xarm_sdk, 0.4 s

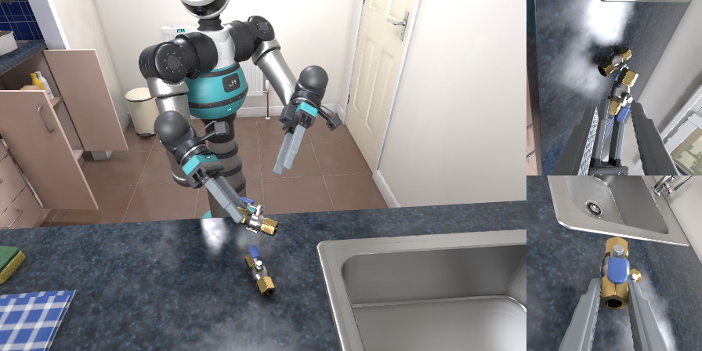R 443 -332 92, 86 -2 -51, 29 -81 52, 26. L 444 -204 136, 28 -83 -49, 68 -19 70, 34. Camera 774 -629 523, -53 59 -61, 75 66 -2
right.set_servo_cartesian([443.4, -332.1, 92.1, 134.9, -43.2, 54.1])
right.set_gripper_position(274)
left.set_servo_cartesian([443.5, -204.1, 135.6, 124.9, 30.9, 38.2])
left.set_gripper_position(365)

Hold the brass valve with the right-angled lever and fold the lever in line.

right.set_servo_cartesian([433.3, -369.5, 97.6, 144.8, -52.3, 33.3])
right.set_gripper_position(0)
left.set_servo_cartesian([443.5, -204.2, 135.7, 124.9, 30.8, 38.2])
